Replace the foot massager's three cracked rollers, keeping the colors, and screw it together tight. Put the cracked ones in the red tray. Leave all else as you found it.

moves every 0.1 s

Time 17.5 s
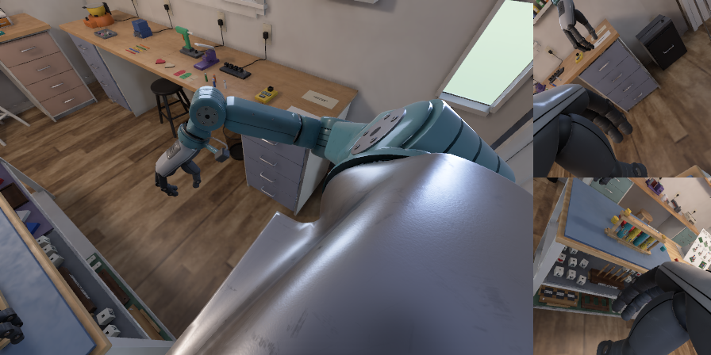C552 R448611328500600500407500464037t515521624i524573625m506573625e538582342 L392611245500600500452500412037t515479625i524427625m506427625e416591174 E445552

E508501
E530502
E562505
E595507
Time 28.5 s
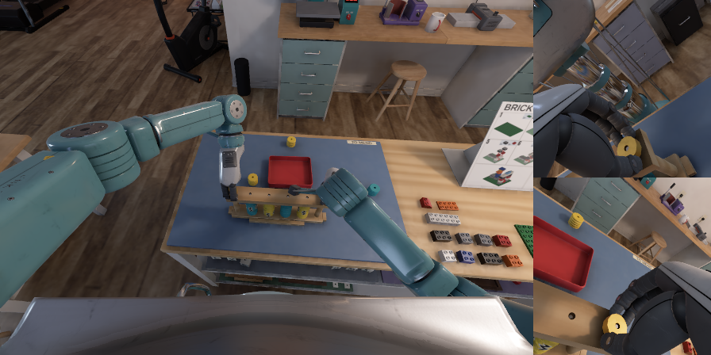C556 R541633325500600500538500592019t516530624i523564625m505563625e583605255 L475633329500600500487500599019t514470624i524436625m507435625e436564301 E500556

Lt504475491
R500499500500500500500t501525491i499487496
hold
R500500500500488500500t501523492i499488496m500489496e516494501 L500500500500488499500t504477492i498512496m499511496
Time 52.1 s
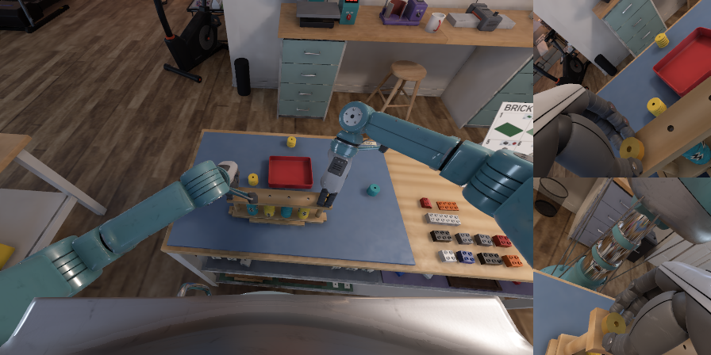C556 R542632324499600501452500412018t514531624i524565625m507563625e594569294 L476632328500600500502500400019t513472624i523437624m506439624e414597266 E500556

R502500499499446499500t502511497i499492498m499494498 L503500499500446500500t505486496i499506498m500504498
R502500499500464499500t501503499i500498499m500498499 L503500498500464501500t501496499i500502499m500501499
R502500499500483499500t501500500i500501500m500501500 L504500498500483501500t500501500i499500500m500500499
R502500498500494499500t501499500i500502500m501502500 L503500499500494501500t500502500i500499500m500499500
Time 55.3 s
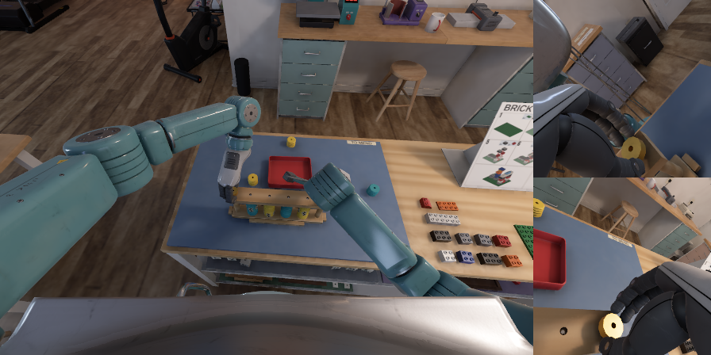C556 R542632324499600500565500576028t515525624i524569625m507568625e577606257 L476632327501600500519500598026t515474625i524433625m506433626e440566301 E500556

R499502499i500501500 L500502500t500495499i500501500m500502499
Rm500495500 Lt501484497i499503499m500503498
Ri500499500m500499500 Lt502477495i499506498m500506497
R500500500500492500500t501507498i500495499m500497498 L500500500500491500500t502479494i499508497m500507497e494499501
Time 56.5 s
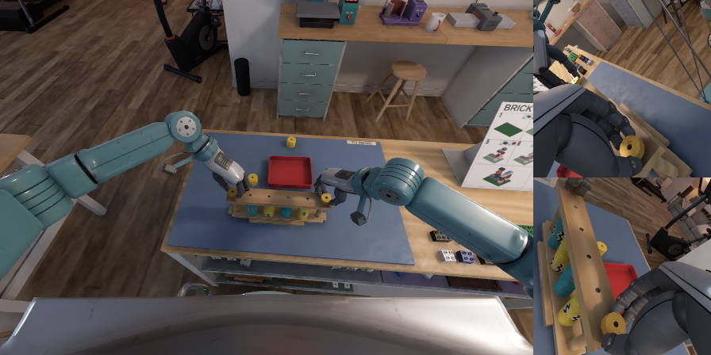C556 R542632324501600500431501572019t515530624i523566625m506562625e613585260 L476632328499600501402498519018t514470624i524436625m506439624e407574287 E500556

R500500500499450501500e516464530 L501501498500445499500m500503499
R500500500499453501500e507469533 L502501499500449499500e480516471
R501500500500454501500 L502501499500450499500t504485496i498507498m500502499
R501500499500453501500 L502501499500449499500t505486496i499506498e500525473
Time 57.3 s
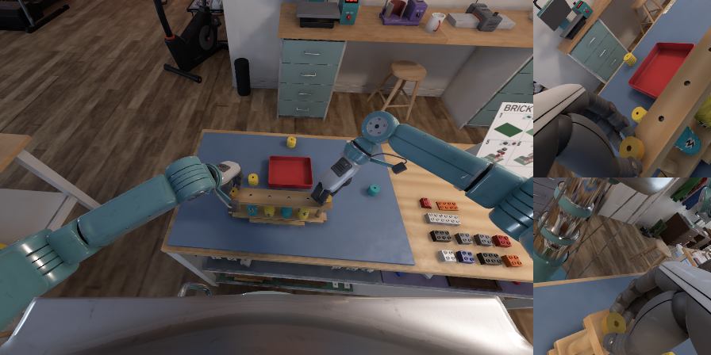C556 R542632324499600501421500439018t513531624i523566625m506563625e604573285 L476632327499600499480499402018t513471624i524437625m506439624e406592267 E500556

R501500499500444500500 L503500500501439499500t507478493i498508498
R501500499500445499500e462491529 L503500500501440500500t507479493m500504498e562522500
R502500499500455499500t502508498i500496499m500495498 L504500500501451500500t504490498i499504499m500503499
R502500499500474499500t501500500i500501500m500501500 L504500500501471500500t500501500i500501500m500501500
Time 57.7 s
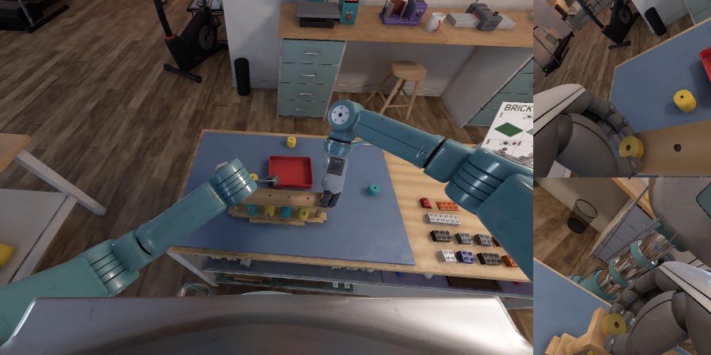C556 R542632324499600500478500402019t512530624i524565625m506563625e588570296 L476632327500600500553500415018t513470624i524435625m506438624e429601265 E500556

R502500498500489499500t501500500i500502500 L503500499500488500500t500502500i501500499m500500499
Rt501499500i500503500m500502500 Lt501503500i500499499m500499499
Rt501499500i500503500m500502500 Lt501503500i500499499m500499499
Rt501499500i500503500m500503500 Lt500503500i500498500m500498500
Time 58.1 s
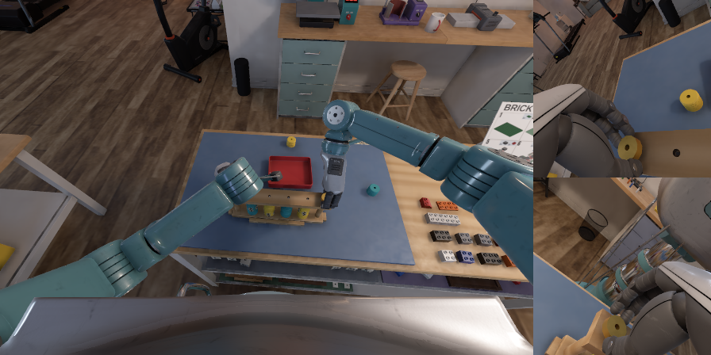C556 R542632324500600500484500401025t512527624i524569625m506566626e586570297 L476632327500600499557500418024t513473624i524434624m505435624e432602266 E500556

R501501500t502493500i500506500m500508500 Lt501507500i500492501m500492501
Rt503492499i500504500m500509499 Li500491501m501491501
Rt503492500m500505500 Lt502504500m501491501
Rt503496500 Lm501496500
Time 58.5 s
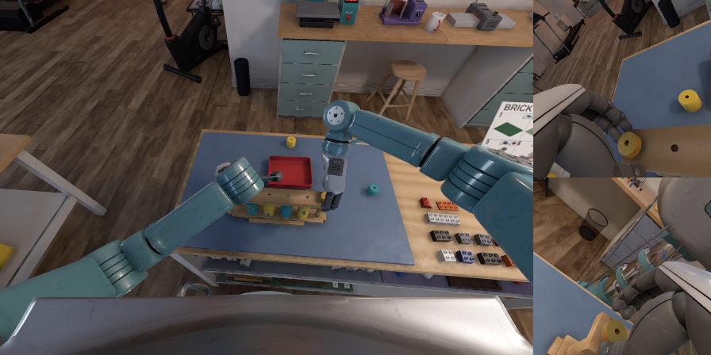C556 R542632324500600500483500401039t515519624i524573625m506574625e586570297 L476632327500600499557500418039t514479624i524425625m506426625e432602266 E500556

Rt501500500 Li500501500m501500500
Rt500502500 L499499501t501500500i500502500m500502500
R499501500
L500500501
Li500501500
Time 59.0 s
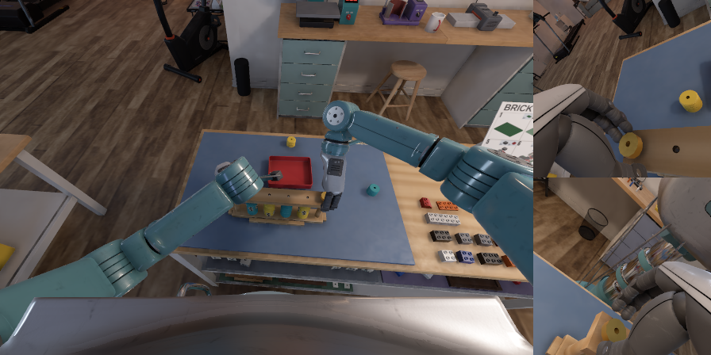C556 R542632324500600500483500401037t515521624i524573625m506573626e586570297 L476632327500600499557500418037t515479624i524427625m506427625e432602266 E500556

hold
R500499500500504500500 L500499500500504500500
R500497500500523500500 L500497500500524500500
R500495500500543500500 L500495500500547500500e450488501
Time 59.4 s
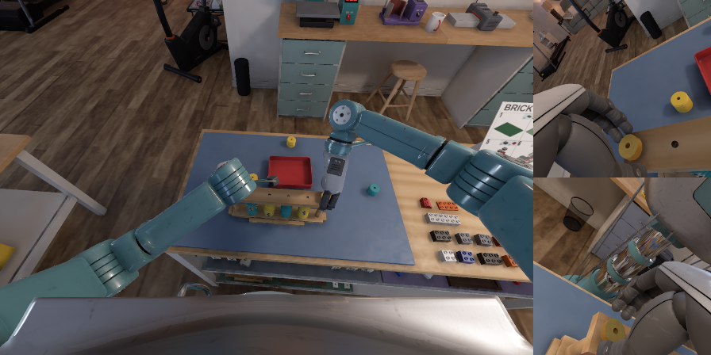C556 R542631324500600500462500408037t515521624i524573625m506573626e589571296 L476631328500600499537500407037t515479624i524427625m506427625e428601266 E500556

R501496500500554500500 L499496500500558500500e439479502
R501498501500556501500 L500499499500560500500e441472504
R501500501500557501500 L500500499500561499500
R500500500500556501500e538499464 L500500499499561499500
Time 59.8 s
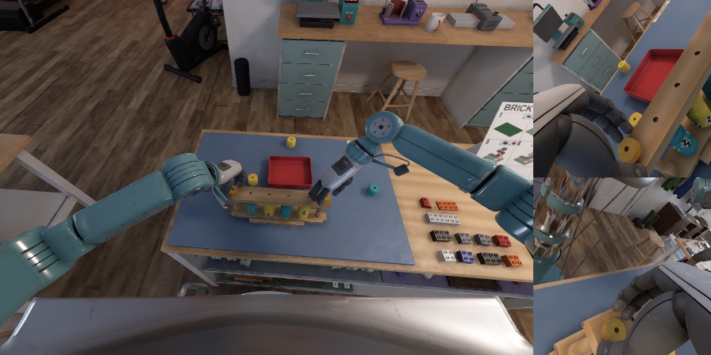C556 R542631324500600500406500465037t515521624i524573625m506573626e605573284 L476631327499600500451499413037t515479624i524427625m506427625e405591267 E500556

R500500500500554500500 L499500500499557499500
R500500500500551500500 L499500501500554499500
R500500500501548501500e516511467 L500500501500552499500
R499500499501547501500e504526464 L500499501499551499500
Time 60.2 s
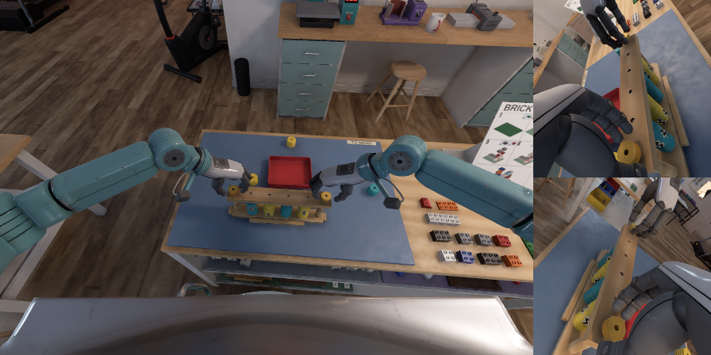C556 R542631324501600500407500536037t515521624i524573625m506573626e616574270 L476631327499600501404499473037t515479624i524427625m506427625e398577276 E500556

R499500499500548501500e491538463 L500499501499552499500
R500500500500552500500e481540467 L500499501499556499500
R501501501500556500500 L500500501500559500500
R501500502501557500500 L501499500500560500500
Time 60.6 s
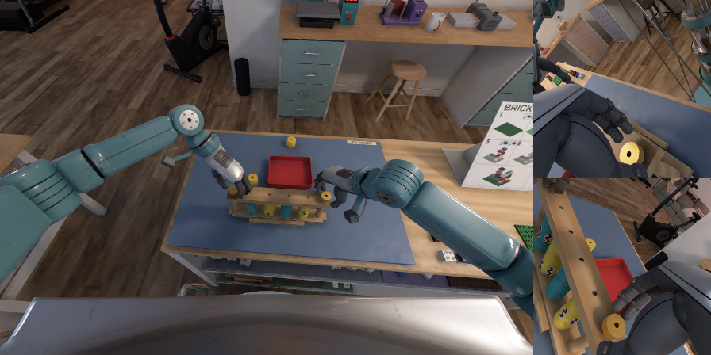C556 R542630324500600500458500591037t515521624i524573625m506573626e610589257 L476631328500600501414500551037t515479624i524427625m506427625e409573288 E500556

R500500501500557500500 L501500500500561500500e553484530
R500500500500557499500 L500500500500561500500
R500501500500557499500t500504500i500496500m500495500 L499500501500561501500t500496500i500504500m500504500
R499503499499557499500t500509500i500490500 L500502500500560501500t500490500i500510500m500510500
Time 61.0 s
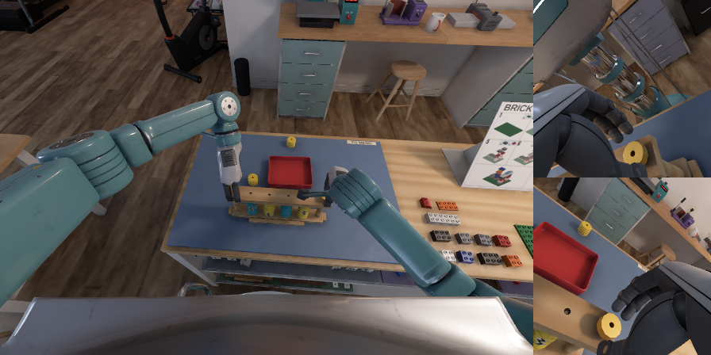C556 R542631324499600501539500592034t515522624i524571625m506571626e588604254 L476631328501600500486500599034t515478624i524429625m506429625e431567299 E500556

R498504499499548499500t500510500i500493500m500494500 L500503500500551501500t500496500i500502500m500501500
R497503499499527499500t500504500i500495500m500494500 L500504500500529501500t500491498i499502499m500502499
R498503499t500498500i500499500m500494500 L499504500t501486495i499503498m500503497e507497502
R499502499500501499500t501504499i500496499m500498499 L500503499501502501500t501483495i499506498m500506497
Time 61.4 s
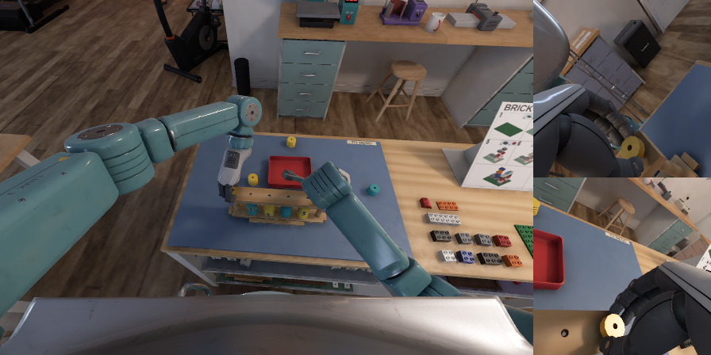C556 R542632324500600500568500573024t515525625i524565626m506564626e573607255 L476631328501600499522500598021t515470623i523434624m506434623e441565301 E500556

R500501500t501513496i499493498m500496497 Lt502484496i499508499m500507498
Rt502521494i499491497m500494496 Li499508498
R500500501500490500500e513497500 L499501500500490501500
R501500501500468500500i499491498 L499501499500468501500t502485496i499509498m500505499
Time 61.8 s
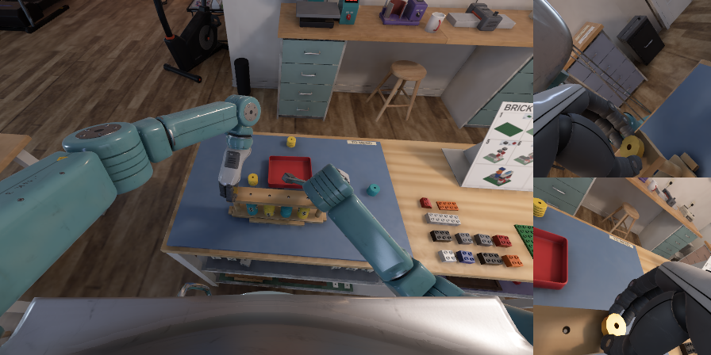C556 R542632324500600500560500580019t515528624i524563625m506563624e575607255 L476632328500600500512500599019t514470623i523435624m506437623e441564301 E500556

R501500501500448500500 L499501499500448500500t502484495i499508498
R500500500500440500500e567475495 L500501498500440500500t503484495
R500500499500438500500i498491497 L500501499500438500500
R500500499499438500500 L500501499500438500500e443513476
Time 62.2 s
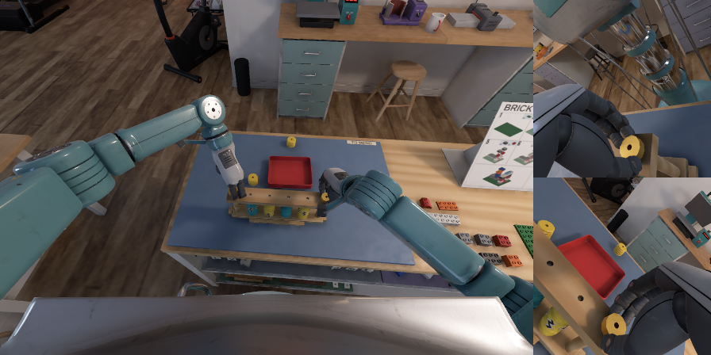C556 R542632324501600500490500599019t515529624i524563625m506563624e600598254 L476632328499600501442499581019t514470623i524435625m507437624e423570296 E500556

R500500499499439500500 L500501499500439499500
R500500499499442501500 L500501499500441499500
R500499499500444501500e525458530 L501501499500444499500
R500499500500447501500e516457537 L502501499500447499500
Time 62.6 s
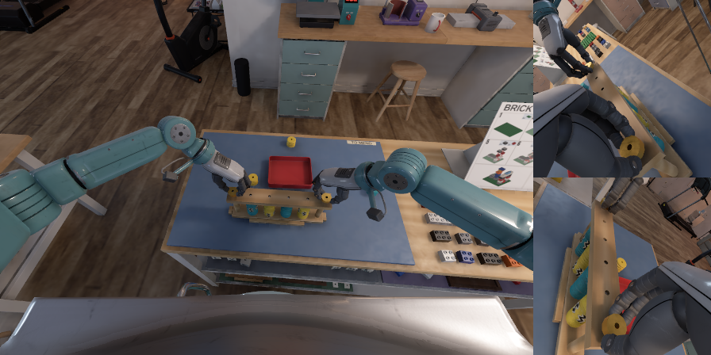C556 R542632324501600501413501549019t515529624i524563625m506564624e615581264 L475632328498600500400498500018t514470623i524436625m507437623e403574284 E500556

R502500501499450501500 L502501499500449499500
R502499501499452501500e489488531 L502501499500450499500e486514476
R501499499500452501500 L502501499501451499500
R501499499500450500500 L503501499501450499500t505483495
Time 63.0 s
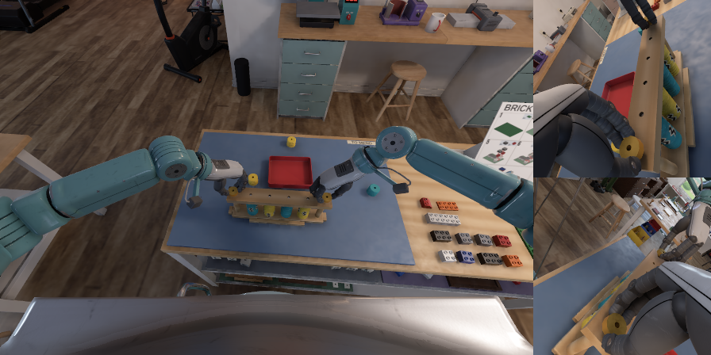C556 R542632324500600501401500490019t514530624i524564625m506564624e612573277 L475632328498600500419499442018t513470623i524436624m507437624e397578274 E500556

R500500500500445500500 L503501500501445499500
R500500500500441500500 L502500500501440499500
R501500500500440500500 L502500500501438499500
R501500499500440499500 L503500500501438499500
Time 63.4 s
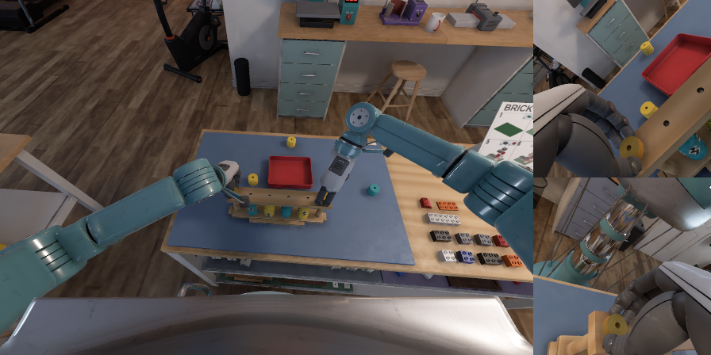C556 R542632324499600500450500414019t513530624i524563625m506564624e596572291 L475632328500600499499499400019t514470623i524436624m506437624e409592268 E500556

R500500499500439499500e460486528 L503500501501438500500
R500499499500444499500e469478525 L502499500501444500500t506483495
R501497499500466499500e484480516 L502497500501465500500
R501497499 L502496500
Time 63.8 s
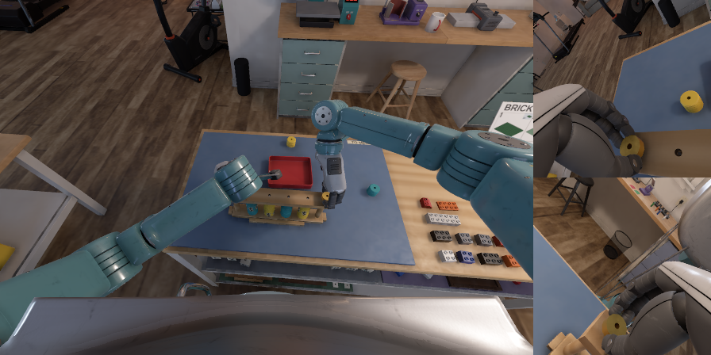C556 R542631324500600500510500400019t514529624i524563625m506564624e583565301 L476631327500600499557499418019t515469623i524434625m507436624e430600269 E500556

hold
R501499499500500500500
hold
hold
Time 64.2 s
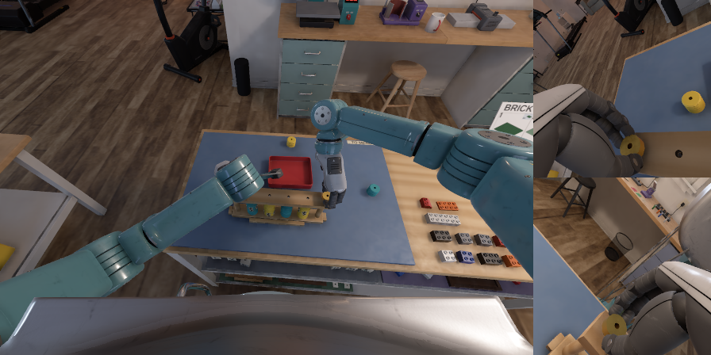C556 R542631324500600499511499401019t514529624i524563625m506564624e583565301 L476631328500600499559499419019t516469623i524434625m507436624e431600269 E500556

R501492500500503500500t504517495m500494498 L500489501501501500500
R503484502500507500500 L498480502501504500500
R507486508501517500500 L490483506500515500500
R510493513500528500500e515495496 L480493510500526500500t501485495i498510497e457489501
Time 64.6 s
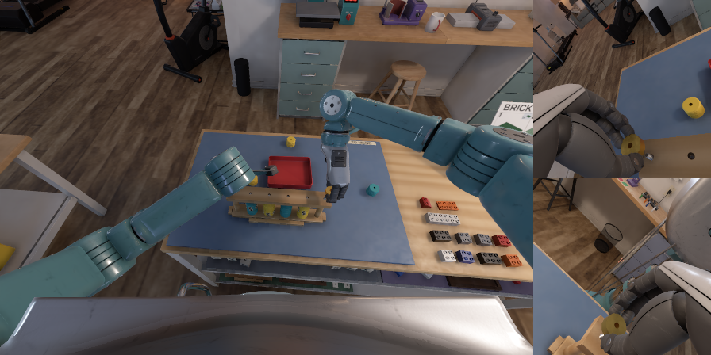C556 R543626326500600500500500400019t515529624i524563625m506564624e585563301 L474626329500600500550500414018t517469623i524434625m507437624e427598271 E500556

R513500515500539500500e521498492 L471509515500537500500e439483493
R515504515500545500500 L468524517500544500500e434478486
R516508513500547500500 L470541515500542499500
R517511511500548500500 L474556513500536499500
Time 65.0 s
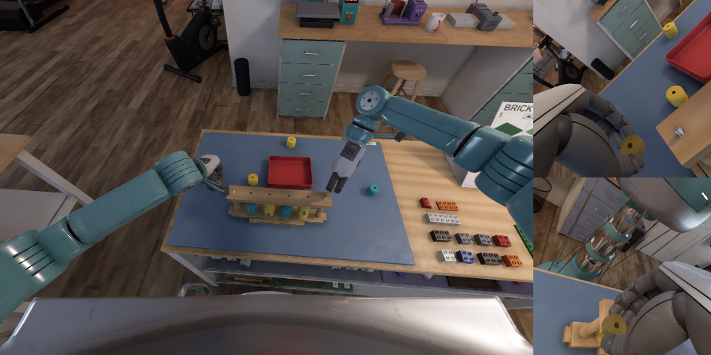C556 R550628332500600500434500425019t515529624i524563625m506564624e596563296 L460638335499600499489499401018t517469623i523434625m507437624e403590266 E500556

R517514508500548500500 L481564510500525499500
R516516505501547500500 L488564506501515499500
R515519502501547500500e534504467 L495552502501508499500
R515524500501548500500e531502466 L498538500t500489497i500508498m499503499
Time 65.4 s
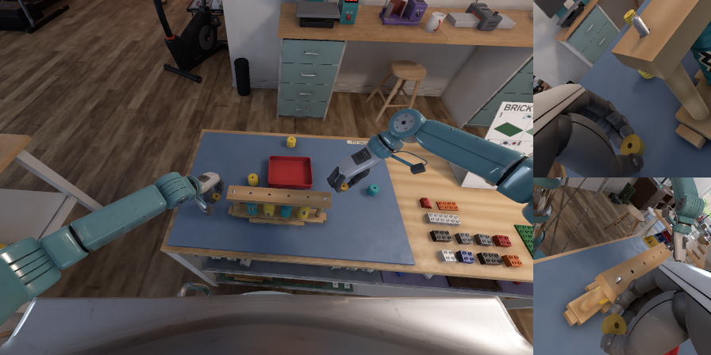C556 R557635335501600500401501485019t515529624i524563625m506564624e610566284 L456661338500600500468500405018t517469623i523434625m507437624e401591263 E500556

R515531496500548501500e527504466 L499521500t500496499i500503500m500501500
R514538494500546501500 L500509500t500501500i500499500m500499500
R512547492501539500500 Lt501501500i499498500
R508552492501530500500 Lt501502500i499498500m500498500
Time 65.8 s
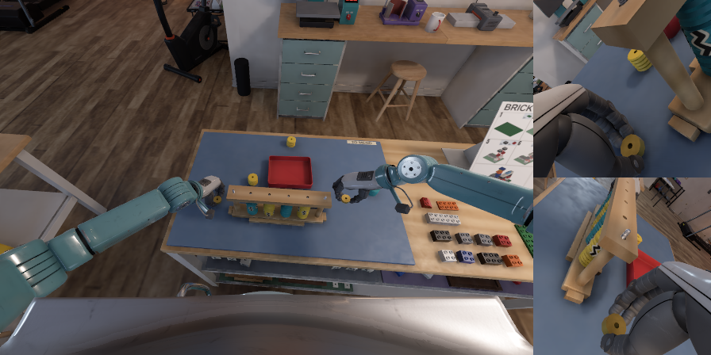C556 R562652333500600500411500546019t515529624i524563625m506564624e618569272 L456665338500600500468500405022t517471624i523432625m506435624e403592262 E500556

R504546494501517500500 Lt500502500i500497500m500497500
R501535497500506500500t502513497i499492498m500496499 Lt500507500i500495500m500493500
R500520499t500504499i500497499m500499500 Lt499509501i501493500m500492501
R499508499t500499500i500501500m500501500 Li500496500m500493501
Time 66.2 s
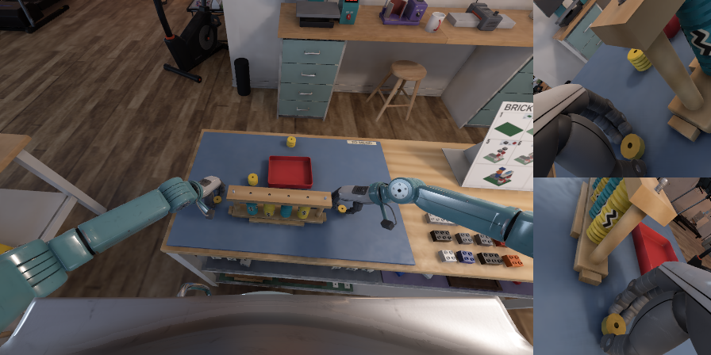C556 R563665331500600500416500555020t515529624i524564625m506564624e615576270 L456665338500600500469500405033t517476624i523427625m506430624e403592262 E500556

Rt500499500
Rt500498500i499502500m500502500 Lt499502500
Rt500498500i500502500m500502500 Lm500499500
Rt500494500i500507500m500506500 Lt499501500i501500500
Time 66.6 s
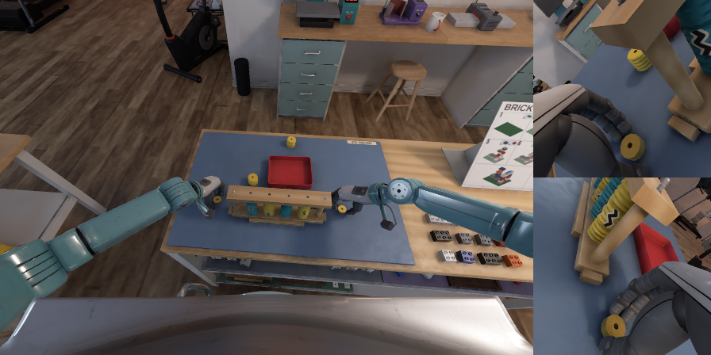C556 R563665331500600500416500555025t515526624i524566625m506566624e615576270 L456665338500600500469500405040t516480624i523425625m506426625e403593262 E500556

Rt500492500i500509500m500508500
Rt500494500m500507501
hold
Ri500501500
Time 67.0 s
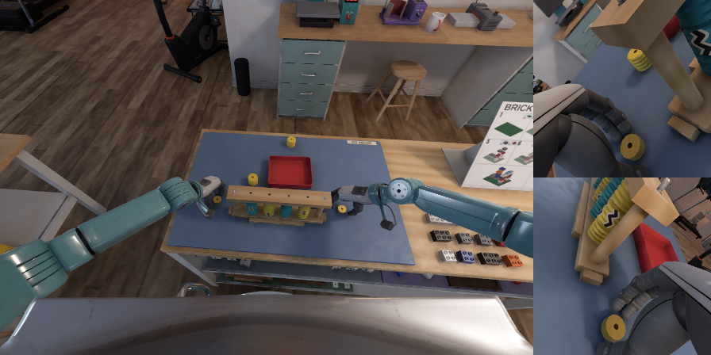C556 R563665331500600500416500554040t515519624i524575625m506574625e615576270 L456665338500600500469500405041t515481625i524425625m506425625e403593262 E500556

R500491500500501500500t500494500i500506500m500506500
R499479500t500491500i500509500m500509500 L500499500t500501500i500499500m500499500
R495464499500506500500i500508500 L500490499t500507500i500493500m500493500
R489453497500513500500m500505500e517483488 L501477499t500509500i500492500m500491500
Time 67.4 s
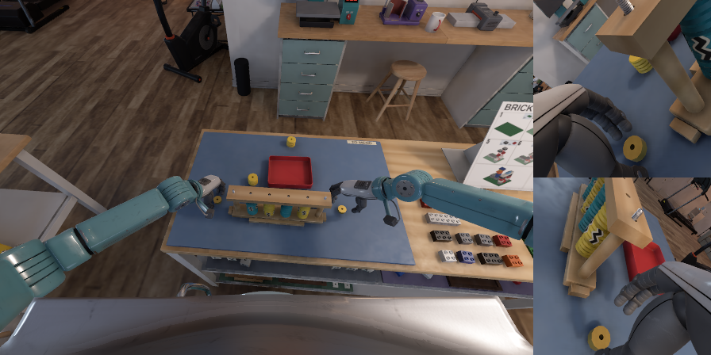C556 R561654331500600500420500560056t515512624i524583625m506582625e619572269 L456662337500600500469500405047t515484625i524422625m506422625e402592262 E500556

R483452495500521500500e512495482 L503466498500499500500m500493500
R479458494500526500500e503511480 L506459497500497500500
R477463495500530500500e495520484 L510456495500496500500
R473465494500536500500e484527493 L519451491499493500500e501495508
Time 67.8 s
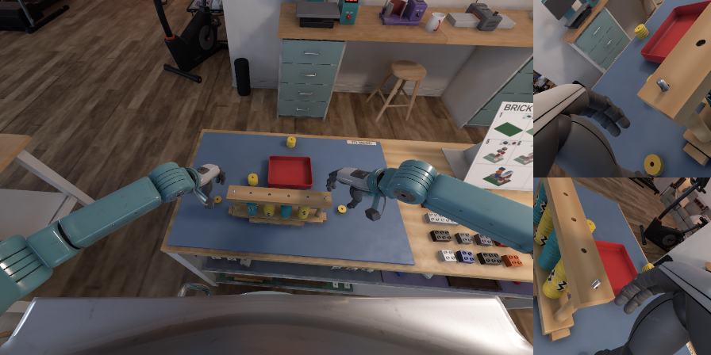C556 R553636328501600500448501586057t515511624i524583625m506583625e621574262 L459645336500600501473500404057t515490625i524417625m506417625e399589263 E500556

R470468493500540500500 L528447487499489500500e511500513
R471476493501539500500 L534455484500487500500
R475486494501534500500 L534469483500487501500
R483501496500523500500 L526490487500490501500
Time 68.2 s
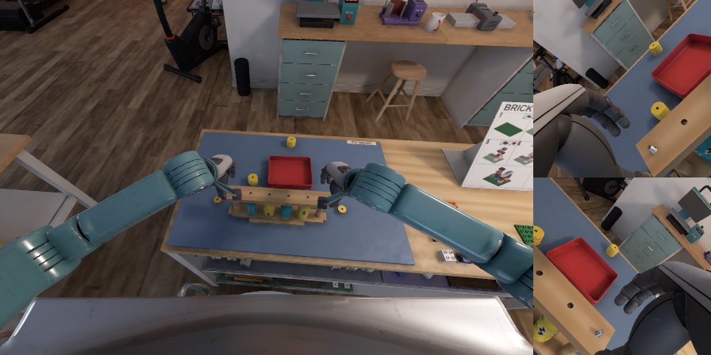C556 R542628326500600501494499600057t515511624i524583625m506583625e607588264 L471629330500600500489500401058t515490625i524417625m506417625e406591268 E500556

R490514497499512500500t500504500i500497500m500497500 L516508492500494500500t500495500i500503500m500503500
R495522498499505499500t500507500i500492500m500492500 L507520496t500493500i500509500m500508500
R498523499i500489500m500489500 L503523499i500511500m500511500
R500515500t500505500i500495500m500495500 L500517500t500495500i500505500m500505500
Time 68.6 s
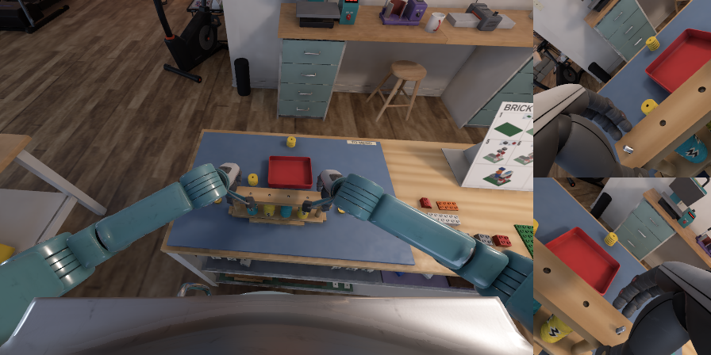C556 R540636325501600500506500600044t515516624i524575625m506575625e602593263 L476636328500600500494500400044t515484625i524425626m506425625e411595266 E500556

R500507500t500504500i500501500m500501500 L500507500t500496500i499500500m500499500
Rt501503500i500499500m500499500 Lt500498500i499502500m500501500
Rt501507499i499495499m500495499 Lt501494499i499506499m500505499
Rt501511498i499492499m500492498 Lt501490498i499509499m500508498
